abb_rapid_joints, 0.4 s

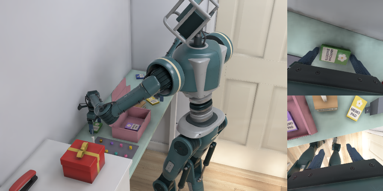R joints 88 28 -116 126 72 -70 79, 290 -81 135, 0 0 -100, 40 -92 0, 71. L joints 40 40 -56 75 55 -79 54, 486 297 14, -1 1 -100, 46 -89 -1, 101. Torso joints 478. Base. Camera -817 1281 1222, 58 -62 -53, -73 -68 0
T_ROB_R: MoveAbsJ [87.8,27.7,-116.2,126.4,71.5,-69.8,78.9], vmax, fine, tool0;
T_ROB_R: g_MoveTo 71.0;
T_ROB_L: MoveAbsJ [40.4,39.7,-56.0,74.9,55.3,-79.4,54.4], vmax, fine, tool0;
T_ROB_L: g_MoveTo 100.7;
Set_torso [478.1];
Set_base [0.0,0.0,0.0];

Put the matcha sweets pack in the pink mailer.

T_ROB_L: MoveAbsJ [40.4,39.7,-56.0,74.8,55.3,-79.4,54.4], vmax, fine, tool0;
T_ROB_L: g_MoveTo 75.0;
Set_base [0.0,-0.1,0.0];
